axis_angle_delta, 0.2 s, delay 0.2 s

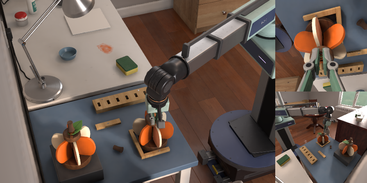R 723 340 148, -5 -21 -98, 98 -20 -1, 6. Base. Camera 1128 1289 1217, -25 -70 -67, -94 34 -1

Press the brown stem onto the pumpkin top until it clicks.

position: 0.0 0.0 0.2; rotation: 0.97 0.23 -0.03 0.1; gripper: 2.4
base: 0.0 0.0 0.0
